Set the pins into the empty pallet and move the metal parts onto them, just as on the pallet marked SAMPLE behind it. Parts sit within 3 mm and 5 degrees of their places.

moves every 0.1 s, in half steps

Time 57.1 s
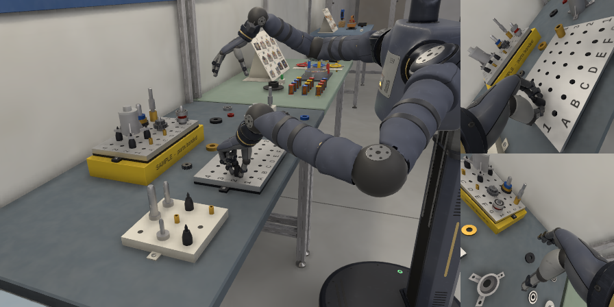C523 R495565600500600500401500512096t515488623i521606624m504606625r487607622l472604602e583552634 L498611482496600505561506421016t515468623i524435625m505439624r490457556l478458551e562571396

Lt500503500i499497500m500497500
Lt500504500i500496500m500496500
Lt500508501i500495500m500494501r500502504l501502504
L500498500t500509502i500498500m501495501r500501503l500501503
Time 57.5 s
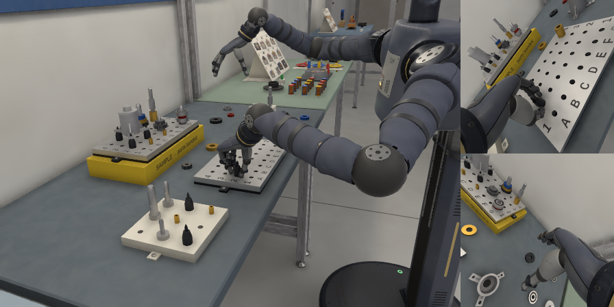C523 R495566600500600500401500512096t515488623i521606624m504606625r487607622l472604602e583552634 L498611482496600505561506421024t515471623i523431625m505433625r490458558l478459553e562571397

L501482499t500510502i500499500r500502507l501502506
L500460497t500501501i500503500m501502500r500502507l501501506
L495438488500502500500t500498500i500499500m500500501
L490432474500504500500t500490498i500502499m500502499r500500502l500500502e496464487
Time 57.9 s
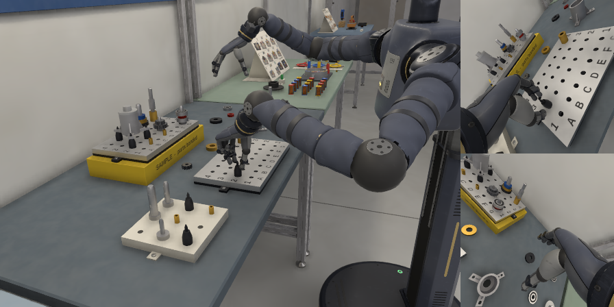C523 R495566600500600500401500512096t515488623i521606624m504606625r487607622l472604602e583552634 L498601480496600505560506420028t515475624i523431625m506432625r490460565l479461559e561568396

L479456444499510499500t500497500i500503500m500502500r500500501l500500501
L470488416497514497500t500494499i500503500m500503499
L465506405497514497500t501488497i499506499m500507498r500499498l500500498
L464510403497514497500t500500501i501500500m500501500r500499500l501500500
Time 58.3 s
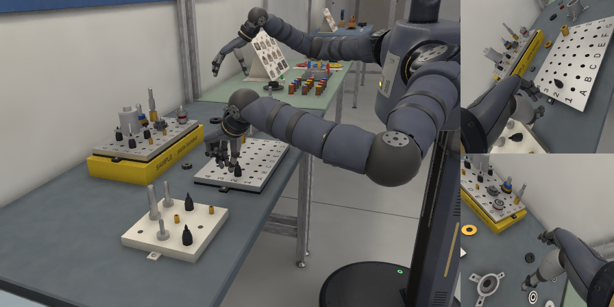C523 R495566600500600500401500512096t515488623i521606624m504606625r487607622l472604602e582552634 L492598465498600504553504415016t515467623i523435625m506436624r490460565l478461559e564563391

L466512406496516498500t501494498i500504499m500503499r500500499l500500499
L466512406497516500500t499508502i501498501m500497502r500500502l500500501
L467518411497514500500l500500501
L470520419496512498500m500497501r500500501
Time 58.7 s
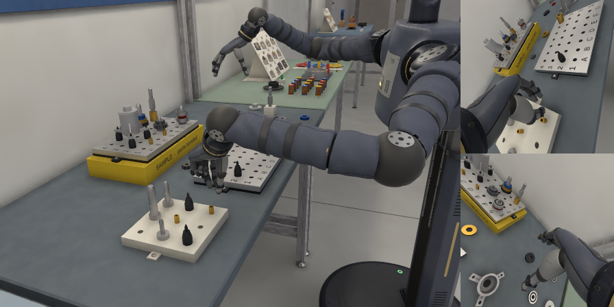C523 R495565600500600500401500512096t515488623i521606624m504606625r487607622l472604602e583552634 L484602442500600502542502409020t515470624i524435625m506436625r490459566l478461560e565563390

L479524444496510498500
L489522470497506500500
L495512488
hold
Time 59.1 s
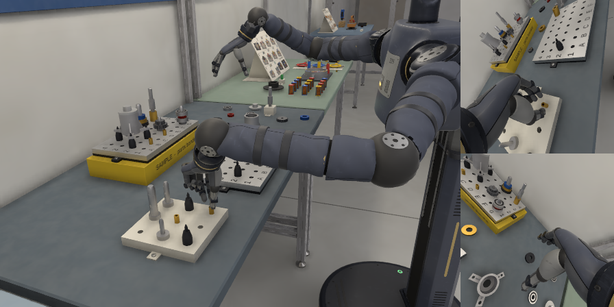C523 R495566600500600500401500512096t515488623i521606624m504606625r487607622l472604602e583552634 L482606436500600500539500408022t515472624i524435625m506435625r490460566l479461560e563564392

L500500500
hold
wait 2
L500514500
L500528500t500496500i500504500m500503500
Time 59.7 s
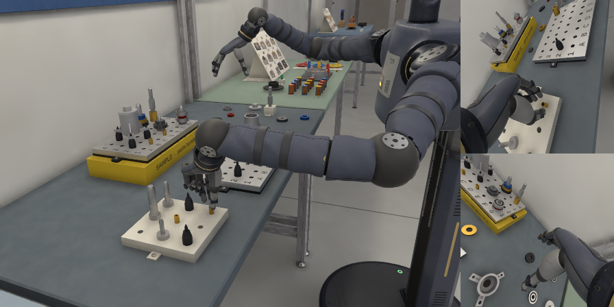C523 R495566600500600500401500512096t515488623i521606624m504606625r487607622l472604602e582552634 L482606435500600500539500408022t515472624i524435625m506435625r490460566l479461560e563564392

L500528500t501496499i499501500m500501500r500500499l500500499
L500520500t500497500i500503500m500502500r500501500l501500500e500500500
L500510500t500497500i500501500r500500499
Lt500496499i500503499m500502499r500500498l500500498
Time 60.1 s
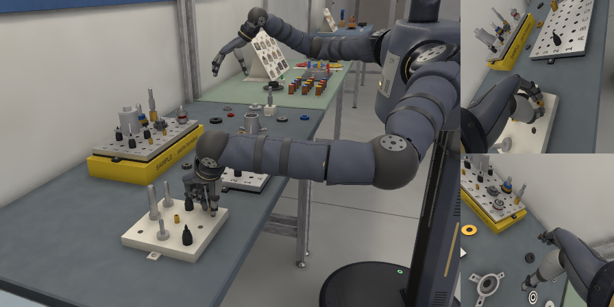C523 R495566600500600500401500512096t515488623i521606624m504606625r487607622l472604602e583552634 L482612436500600500539500408016t515468624i524438625m506437625r490460566l479461559e564565392

Lt500499500i500501500m500501500r500499500l499500500
L500500500t500498500i500504500m500503500r500500501l500500501
Lt500498501m500503501
Li500504500m500504500
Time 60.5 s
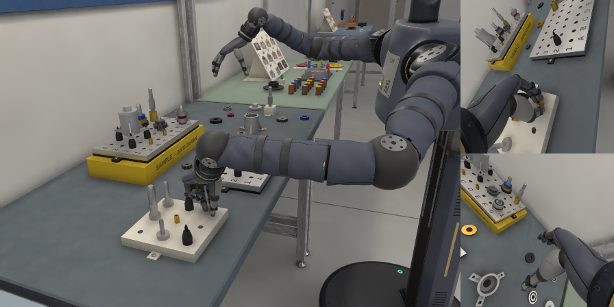C523 R495566600500600500401500512096t515488623i521606624m504606625r487607622l472604602e583552634 L482612436500600500539500408010t515465624i524441625m506440625r490460566l479461560e564565392

Lt500496500i500504500m500505500
Lt500501500i500505500m500505500
Li499500500m500505500
Li499499500m500505500
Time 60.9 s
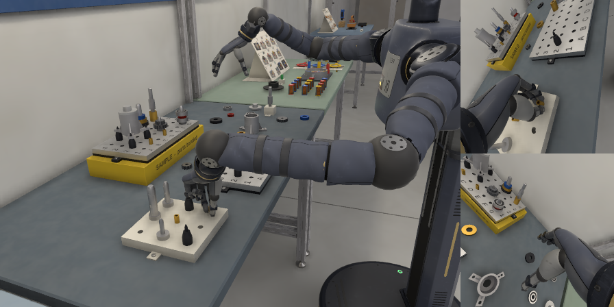C523 R495566600500600500401500512096t515488623i521606624m504606625r487607622l472604602e583552634 L482612436500600500539500408006t515466625i524444626m506445625r490460566l479461560e564565392

Lt501495499i499503499m500500499
Lt501492498i500505499m500500499r500500498l500500498
Lt500493498r500500497
Ll501500497
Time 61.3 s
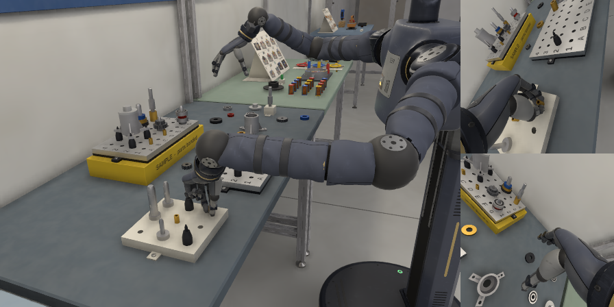C523 R495566600500600500401500512096t515488623i521606624m504606625r487607622l472604602e583552634 L482612436500600500539500408004t515464624i524444626m506446625r490460564l479461558e564565392

Lr500500497
Lt501496499r500499498l500499498
hold
hold
L500488500
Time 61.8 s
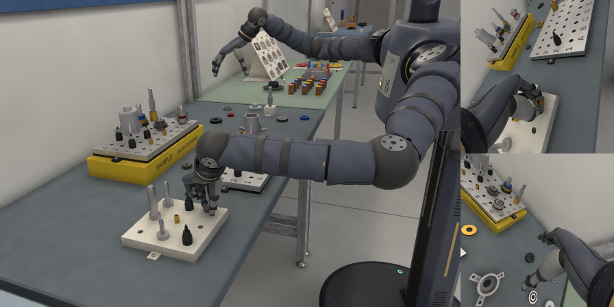C523 R495566600500600500401500512096t515488623i521606624m504606625r487607622l472604602e583552634 L482612436500600500539500408004t514464624i524444626m506446625r490459561l478460556e564565392

L501476501
L508466506
L519464515
L541470536497500500500
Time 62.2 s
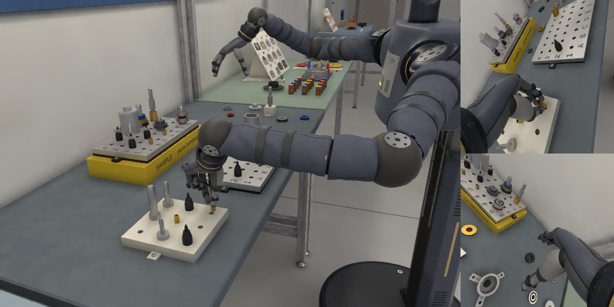C523 R495566600500600500401500512096t515488623i521606624m504606625r487607622l472604602e583552634 L483605437500600500539500408004t514464624i524444626m506446625r490459561l478460556e565563391

L562482557496500498500t502496499r500500499l500500499
L572490570496500498500
L570494574497500497500t503495499i499505498
L566496578497500497500m500501499
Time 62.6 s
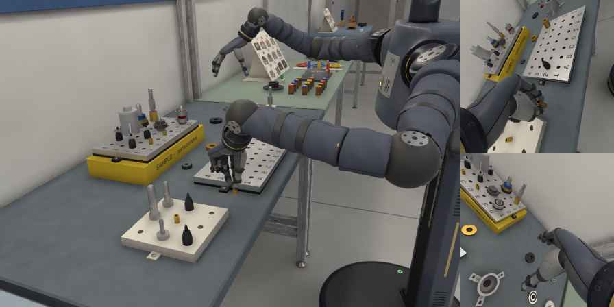C523 R495565600500600500401500512096t515488623i521606624m504606625r487607622l472604602e583552634 L498602451501600497539497408004t515464624i524444626m506446625r490459561l478460555e570561387

L561498582497500497500t502494498i498505498r500499499l501500499
L557498586496500498500e481502515
L549498590496500498500e469508525
L541496595497502497500e456516540
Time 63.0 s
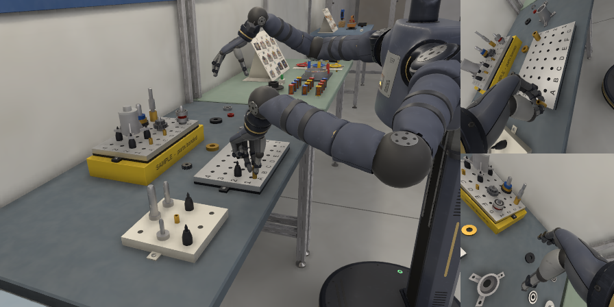C523 R495565600500600500401500512096t515488623i521606624m504606625r487607622l472604602e583552634 L510602470502600493539493408004t515464624i524444626m506447624r490458560l479460554e566563390

L533498599497502497500e448518550
L526498600496500498500
L521498600496500498500
L515502597496500498500
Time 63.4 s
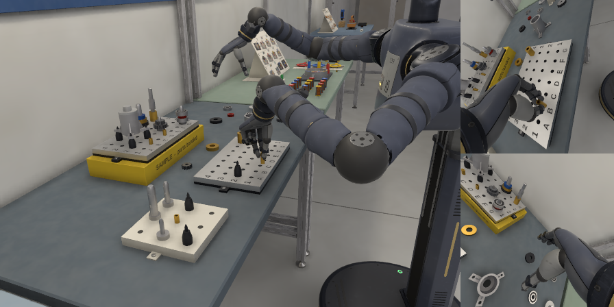C523 R495566600500600500401500512096t515488623i521606624m504606625r487607622l472604602e583552634 L517601493504599490538490408004t515464624i524444626m506447624r490458560l479460554e553567403

L513508588
L510514564499500499500
L504516537
L502510514t501494499i499506498m500500501r499500499
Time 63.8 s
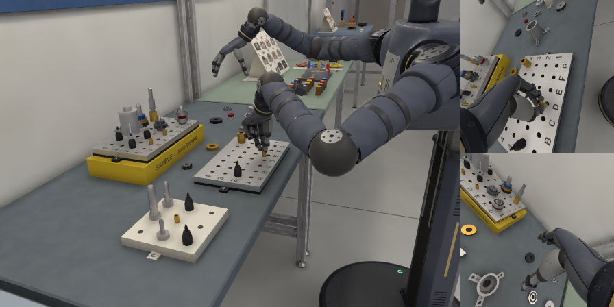C523 R495566600500600500401500512096t515488623i521606624m504606625r487607622l472604602e583552634 L518604507505599488538487408004t515464624i524444626m506447624r490458560l479460554e546570415

hold
hold
L500500500
L500500500499500501500
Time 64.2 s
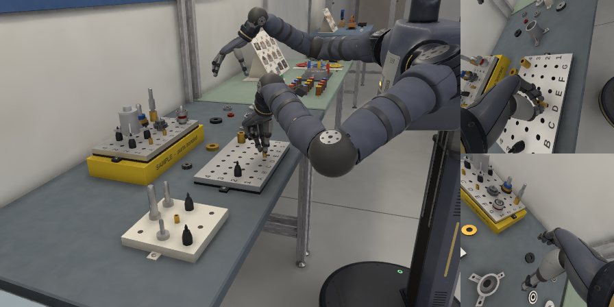C523 R495566600500600500401500512096t515488623i521606624m504606625r487607622l472604602e583552634 L519605508505599489538488408004t515464625i524444626m506446625r490458559l479460554e546570416

hold
L500504500
L499510499
L499512499
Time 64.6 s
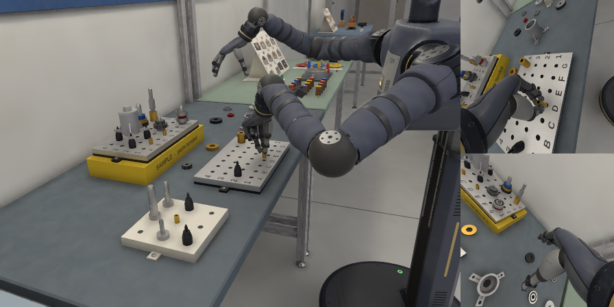C523 R495566600500600500401500512096t515488623i521606624m504606625r487607622l472604602e583552634 L518606508505599488538487408004t515464625i524444626m506446625r490458559l479460554e546571416

L500510500
L500506503
L497504506
L499504501508500503500
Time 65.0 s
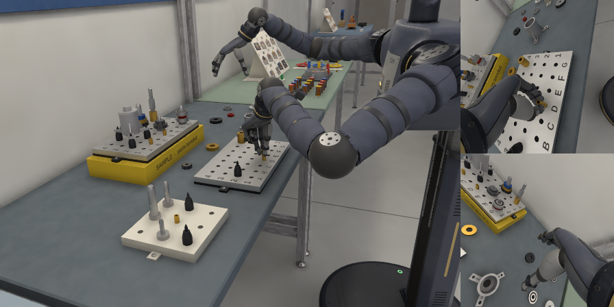C523 R495566600500600500401500512096t515488623i521606624m504606625r487607622l472604602e583552634 L518607508505599488538487408004t515464625i524444626m506446625r490458559l479460554e546572416

L503506492521500508500
L506506486522500510500
L503502492513500505500
L501500499504500502500
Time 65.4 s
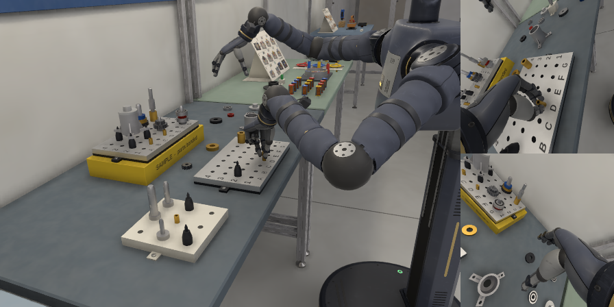C523 R495565600500600500401500512096t515488623i521606624m504606625r487607622l472604602e583552634 L519608507499600501538501408004t515464625i524444626m506446625r490458559l479460554e552574410

hold
hold
L500500500
hold
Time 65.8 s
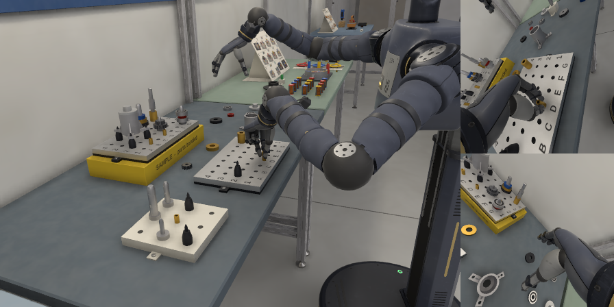C523 R495566600500600500401500512096t515488623i521606624m504606625r487607622l472604602e583552634 L519608507499600501538501408004t515464625i524444626m506446625r490458559l479460554e552575409

L501508499504500502500
L502514496507500502500t501496499i499504499
L502514496504500502500t500499500i500501500
L501508499t500501500i500499500m500499500
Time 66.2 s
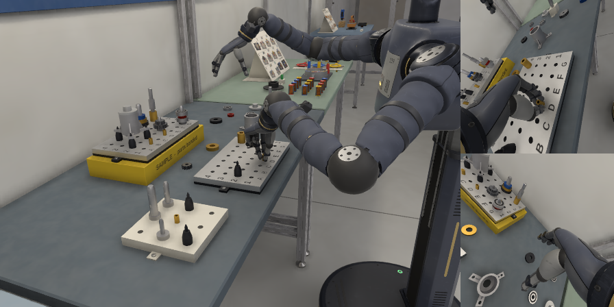C523 R495566600500600500401500512096t515488623i521606624m504606625r487607622l472604602e583552634 L519611507498600504538504408005t515464625i524443626m506446625r490458559l479460554e554576408

L500504500t500502500i500498500m500497500
Lt500504500i500497500m500496500
Lt500505500i500496500m500495500
Lt500509500i500493499m500492500r500500502l500500502
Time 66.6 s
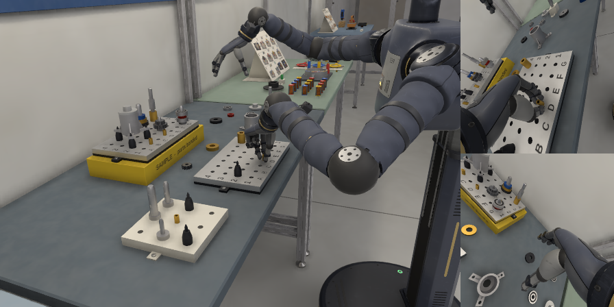C523 R495566600500600500401500512096t515488623i521606624m504606625r487607622l472604602e583552634 L519611507498600504538505408010t515466624i524440626m506442625r490458559l479460554e554576408

Lt500509500i500495499l500500503
Lt500509500l500500503
Lr500500502l500500502
L500488500l500500502
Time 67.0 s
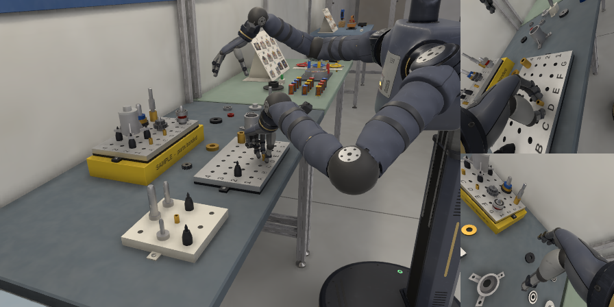C523 R495566600500600500401500512096t515488623i521606624m504606625r487607622l472604602e583552634 L519611507498600504538504408023t515473624i524435625m506436625r490458562l478460557e554576408

L499466499500498500500t501506501i500498500m500497500r500500502
L492450480500492500500t501507500i500492500m500491500r500500502
L484446450500486500500t500504500r500500502l501500501
L477456424500482500500t500501500
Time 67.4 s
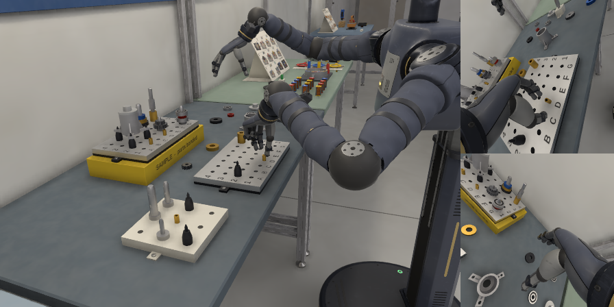C523 R495566601500600500401500512096t515488623i521606624m504606625r487607622l472604602e583552634 L517602501498600504544504410037t515481624i524429625m506428625r490459564l478460558e555571404

L470476408499482499500r500501501l501501501e538464441
L464490403499480499500e544466441
L461494403499480499500r500501501
L461496406499480499500
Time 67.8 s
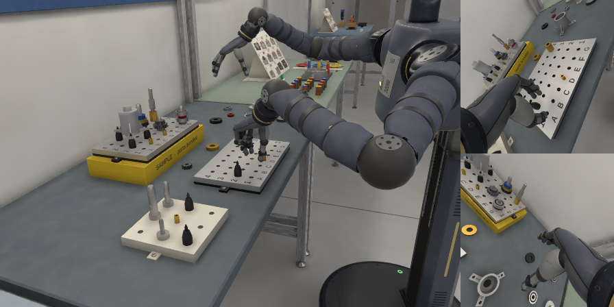C523 R495566600500600500401500512096t515488623i521606624m504606625r487607622l472604602e583552634 L509598480498600503557504418038t515480624i524427625m506427625r490459565l479461560e564564392

L459498407499480499500
L453498407499480499500
L449496408500480500500
L445496412499480501500
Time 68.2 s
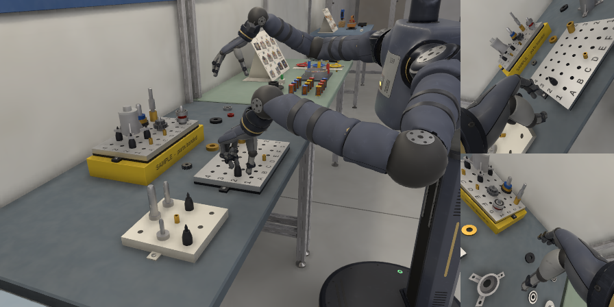C523 R495565600500600500401500512096t515488623i521606624m504606625r487607622l472604602e583552634 L499597460498600503569503427038t515480624i524427625m506427625r490460566l479461560e572560385

L443496417497480500500
L439496418499480499500
L436496420499480499500
L431498425499482499500
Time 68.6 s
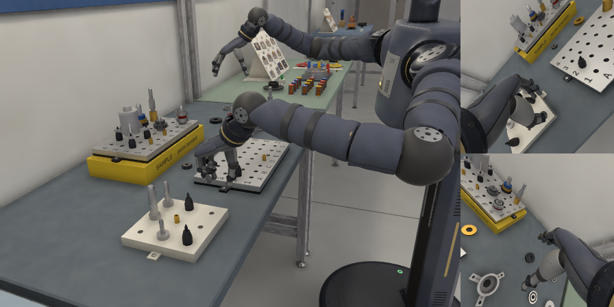C523 R495566600500600500401500512096t515488623i521606624m504606625r487607622l472604602e583552634 L486597441499600501579502439038t515480624i524427625m506427625r490460566l479461560e572559384

L427496426499480501500
L427496429499480501500e471496518
L425496430497480500500e463494525
L427500434497480500500
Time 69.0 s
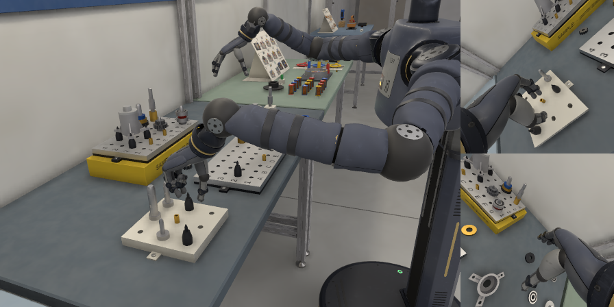C523 R495566600500600500401500512096t515488623i521606624m504606625r487607622l472604602e583552634 L472596427499600501586501450038t515480624i524427625m506427625r490460566l479461560e565559389

L428504438499482499500
L441510450500486500500
L463516471499490501500
L482514486
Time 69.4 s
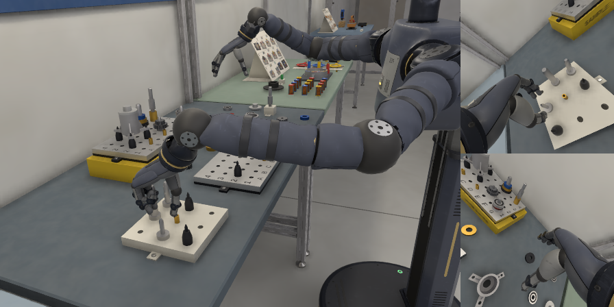C523 R495566600500600500401500512096t515488623i521606624m504606625r487607622l472604602e583552634 L457598414501600501592500461038t515480624i524427625m506427625r490460566l479461560e557559396

hold
L499500499
hold
hold
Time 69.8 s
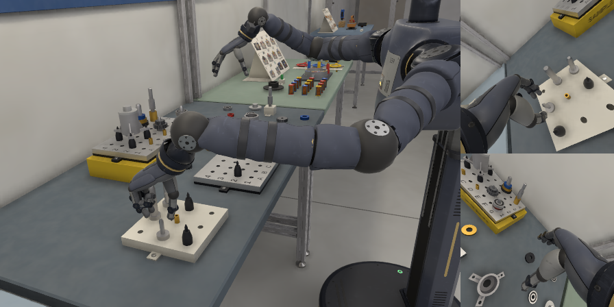C523 R495566600500600500401500512096t515488623i521606624m504606625r487607622l472604602e583552634 L456599413500600500592500462038t515480624i524427625m506427625r490460566l479461560e556559397

L500510500
L500526500
L500544500
L500554500t500499500m500501500
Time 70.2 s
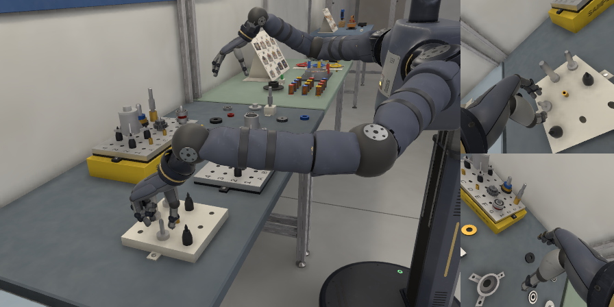C523 R495566600500600500401500512096t515488623i521606624m504606625r487607622l472604602e583552634 L456606413500600500592500462038t515480624i524427625m506427625r490460566l479461560e556561397

L500550500t500498500
L500534500t500491499i499504500m500504499r500500499l500500499
L501516499t500498500i499501500m500501500r500500501l500499500
L501506499t500491498i499504499m500504499r500500499l500500499
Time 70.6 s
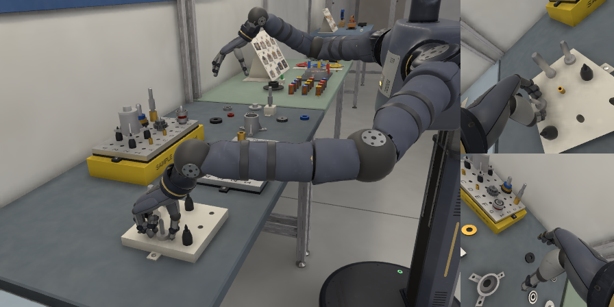C523 R495565600500600500401500512096t515488623i521606624m504606625r487607622l472604602e583552634 L457612413500600500592500462031t515475624i523429625m506429625r490460566l479461559e557564398

L500506500t501484496i499508498m500508498r500500497l501500497
Lt501482495i499509498m500509497l501500497
Lt501484496i500507499m500507498r500500497
Li500507499r500500497l501500498
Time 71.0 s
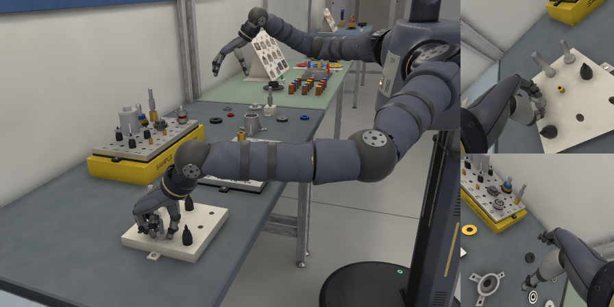C523 R495565600500600500401500512096t515488623i521606624m504606625r487607622l472604602e583552634 L457612413500600500592500462021t515470623i523433624m507435623r490460562l479461556e557564398

Lt501485496l500500498
Lt501484495i499508498m499505499r500500497l500500498
Lr500499497l500500498
Ll500499498
hold
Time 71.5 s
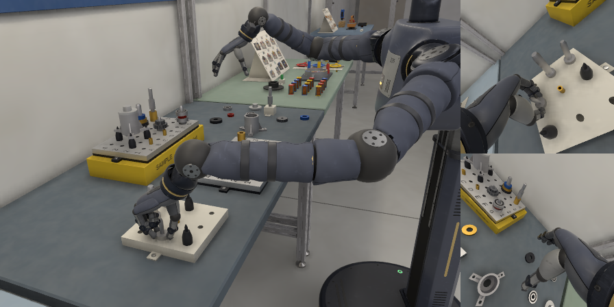C523 R495565600500600500401500512096t515488623i521606624m504606625r487607622l472604602e583552634 L457612413500600500592500462020t515470623i523434624m506436624r490459558l479460553e557564398

L499496501r500499498l500499498
L499484501
L500468503t502487497i499507499m500503499l500499499
L507452507t502485496i499508498m500504499r500499499
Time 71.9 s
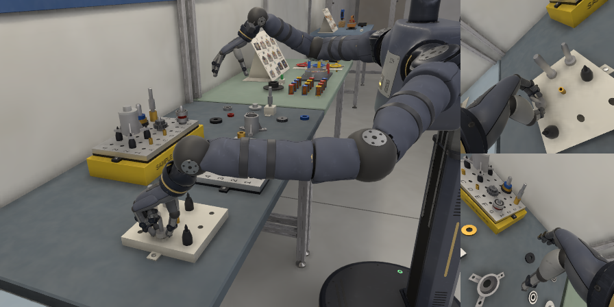C523 R495566600500600500401500512096t515488623i521606624m504606625r487607622l472604602e583552634 L457609413500600500592500462020t515470623i523433625m506436624r490459556l478459551e557563398

L529450523t502484496
L558460540t501491498i499506498m501503499r499498499e546482453
L578474550t501490497i499507498
L586484557t502488496i499508498m500505498
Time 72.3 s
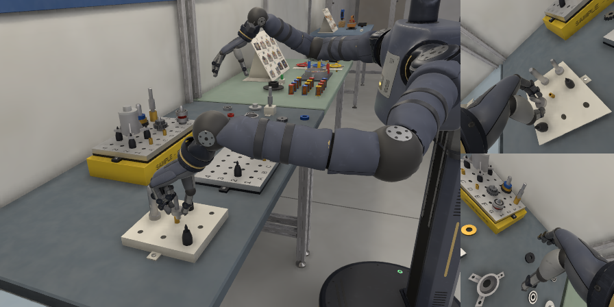C523 R495566600500600500401500512096t515488623i521606624m504606625r487607622l472604602e583552634 L467600421500600500592500462021t515470624i524433625m506435624r490457556l478458551e565560389

L588494564t502486496i499509498
L583498568t502485495m500506497
L577498573t502483495i498512497m500508498
L576498577
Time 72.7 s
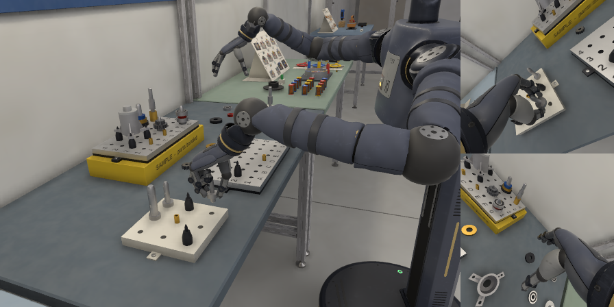C523 R495565600500600500401500512096t515488623i521606624m504606625r487607622l472604602e582552634 L486599436499600500592500462020t515469623i524433625m506436624r490457556l478458551e575558382

L573498580
L568498581
L560498586
L552498590
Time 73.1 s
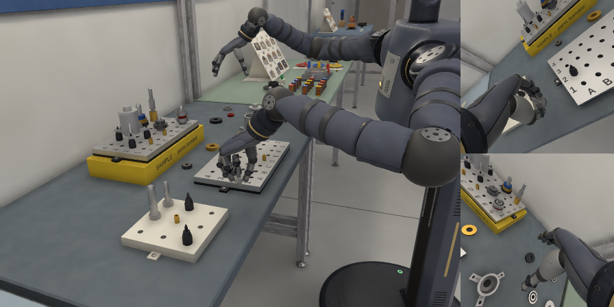C523 R495565600500600500401500512096t515488623i521606624m504606625r487607622l472604602e582552634 L501599454500600500592500462020t515470624i523434625m506436625r490457556l478458551e575559383

L544498596e456520532
L539498600
L532496601
L523496603
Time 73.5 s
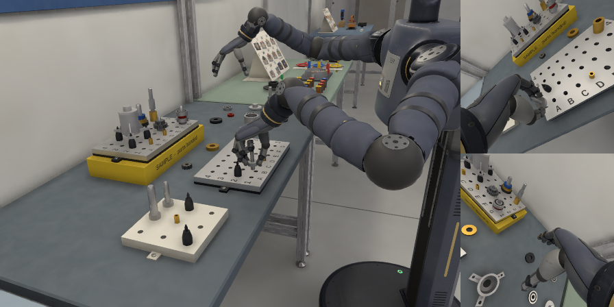C523 R495566600500600500401500512096t515488623i521606624m504606625r487607622l472604602e583552634 L509599476500600500592500462020t516470624i523434625m506436625r490457556l478458551e563565393

L519498604
L515498605
L509498605
L508502607e446514598
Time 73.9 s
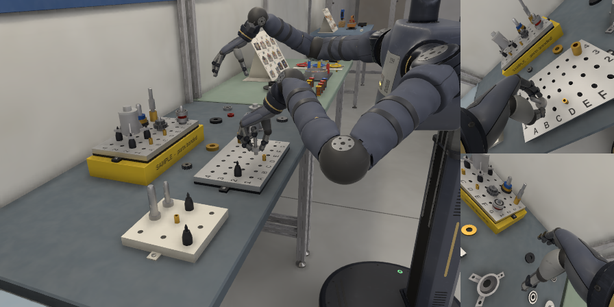C523 R495566600500600500401500512096t515488623i521606624m504606625r487607622l472604602e583552634 L512598499500600500592500462020t516470624i523434625m506436625r490457556l478458551e549572413

L507510599
L504522591
L503528565
L501530531
